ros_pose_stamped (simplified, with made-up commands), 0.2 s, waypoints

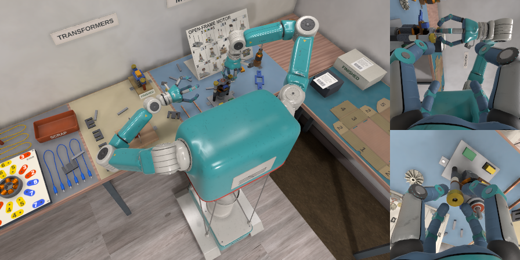R 390 -222 154, 0 1 -100, 17 99 1, 30, tips 0 -22 123, 22 0 123, 0 22 123, -22 0 123. L 371 4 204, 8 -100 -1, 70 5 71, 76, tips 0 44 123, 45 0 123, 0 -45 123, -45 0 123. Base. Camera -368 390 1128, 47 -26 -84, -46 -89 1
right_pose: {position: {x: 0.3899, y: -0.2223, z: 0.1538}, orientation: {x: -0.085, y: -0.996, z: -0.003, w: 0.002}}
right_gripper: {position: 0.0302}
right_thumb: {thumb_x: 0.0000, thumb_y: -0.0215, thumb_z: 0.1229}
right_index: {index_x: 0.0223, index_y: 0.0000, index_z: 0.1229}
right_middle: {middle_x: 0.0000, middle_y: 0.0221, middle_z: 0.1230}
right_ring: {ring_x: -0.0222, ring_y: 0.0000, ring_z: 0.1232}
left_pose: {position: {x: 0.3712, y: 0.0042, z: 0.2040}, orientation: {x: 0.644, y: 0.296, z: -0.244, w: 0.661}}
left_gripper: {position: 0.0755}
left_thumb: {thumb_x: 0.0000, thumb_y: 0.0444, thumb_z: 0.1231}
left_index: {index_x: 0.0445, index_y: 0.0000, index_z: 0.1231}
left_middle: {middle_x: 0.0000, middle_y: -0.0445, middle_z: 0.1231}
left_ring: {ring_x: -0.0445, ring_y: 0.0000, ring_z: 0.1231}
base: {forward: 0.0000, left: 0.0000, turn_left: 0.000}

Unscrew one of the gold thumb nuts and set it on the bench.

right_pose: {position: {x: 0.3907, y: -0.2223, z: 0.1535}, orientation: {x: -0.080, y: -0.997, z: -0.003, w: 0.002}}
right_gripper: {position: 0.0222}
right_thumb: {thumb_x: 0.0000, thumb_y: -0.0175, thumb_z: 0.1229}
right_index: {index_x: 0.0183, index_y: 0.0000, index_z: 0.1229}
right_middle: {middle_x: 0.0000, middle_y: 0.0179, middle_z: 0.1231}
right_ring: {ring_x: -0.0172, ring_y: 0.0000, ring_z: 0.1233}
left_pose: {position: {x: 0.3710, y: 0.0043, z: 0.2039}, orientation: {x: 0.644, y: 0.297, z: -0.244, w: 0.661}}
left_gripper: {position: 0.0761}
left_thumb: {thumb_x: 0.0000, thumb_y: 0.0452, thumb_z: 0.1230}
left_index: {index_x: 0.0449, index_y: 0.0000, index_z: 0.1232}
left_middle: {middle_x: 0.0000, middle_y: -0.0449, middle_z: 0.1232}
left_ring: {ring_x: -0.0449, ring_y: 0.0000, ring_z: 0.1232}
base: {forward: 0.0000, left: 0.0000, turn_left: 0.001}
